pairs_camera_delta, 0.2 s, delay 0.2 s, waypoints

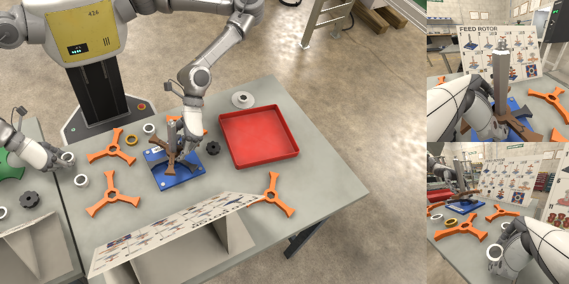R -477 54 1107, 35 17 92, 67 64 -38, 21, tips 14 24 134, 17 74 135, 7 48 68, -11 46 60. L -122 22 1073, -53 66 53, -46 -75 47, 37, tips 13 -14 134, 17 -88 136, 7 -47 80, -11 -43 71. Base. Camera 997, 6 -56 -83

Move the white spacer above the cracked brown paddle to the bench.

R: position x=+0 y=+1 z=+2 rotation rx=-0.1 ry=-0.2 rz=+0.2 grip=-15 thumb thumb_x=+2 thumb_y=+22 thumb_z=-5 index index_x=+3 index_y=-21 index_z=-6 middle middle_x=+0 middle_y=+0 middle_z=+0 ring ring_x=+0 ring_y=+0 ring_z=+0 | L: position x=+0 y=-1 z=+0 rotation rx=-0.3 ry=+0.2 rz=+0.4 grip=+1 thumb thumb_x=+0 thumb_y=+0 thumb_z=+0 index index_x=+0 index_y=+0 index_z=+0 middle middle_x=+0 middle_y=+0 middle_z=-1 ring ring_x=+0 ring_y=-1 ring_z=-1 | base forward=+0 left=+0 turn_left=+0.0
